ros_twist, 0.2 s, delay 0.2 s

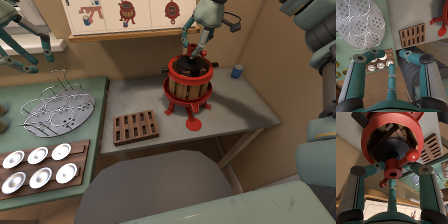R 565 -202 284, 16 23 -96, -34 93 16, 40, tips 0 -26 146, 26 14 147, -24 15 146. L 484 258 329, 6 -15 -99, 31 -94 16, 37, tips 0 27 146, 22 -13 146, -23 -13 146. Base. Head -11 51. Camera 101 -15 523, 61 -12 -78, -19 -98 0

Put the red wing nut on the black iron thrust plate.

right_twist: {linear: {x: 0.000, y: 0.000, z: 0.000}, angular: {x: 0.00, y: 0.00, z: 0.00}}
right_gripper: {position: 0.054}
right_thumb: {thumb_x: 0.000, thumb_y: -0.024, thumb_z: 0.005}
right_index: {index_x: 0.013, index_y: 0.012, index_z: 0.005}
right_middle: {middle_x: -0.018, middle_y: 0.007, middle_z: 0.004}
left_twist: {linear: {x: 0.000, y: 0.000, z: 0.000}, angular: {x: 0.00, y: 0.00, z: 0.00}}
left_gripper: {position: 0.037}
left_thumb: {thumb_x: 0.000, thumb_y: 0.000, thumb_z: 0.000}
left_index: {index_x: 0.000, index_y: 0.000, index_z: 0.000}
left_middle: {middle_x: 0.000, middle_y: 0.000, middle_z: 0.000}
cmd_vel: {linear: {x: 0.000, y: 0.000}, angular: {z: 0.00}}
head: {pan: 0.00, tilt: 0.00}
